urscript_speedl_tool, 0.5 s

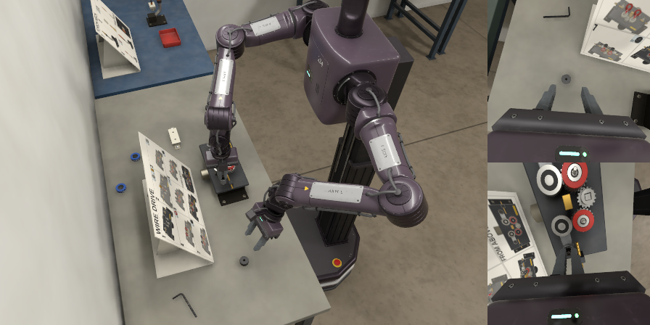R -80 1118 856, 0 100 0, 99 0 17, 8. L 27 1103 586, -39 90 -19, -44 0 90, 50. Base. Camera 1224, 0 77 63, 100 0 0

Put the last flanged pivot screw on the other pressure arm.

speedl(in_tool([0.000, 0.000, 0.000, 0.01, 0.00, 2.06]), a=5) # right
rq_move(254) # right
speedl(in_tool([0.000, 0.000, 0.000, 0.00, 0.00, 0.00]), a=5) # left
rq_move(140) # left
set_base([0.000, 0.000, 0.000])
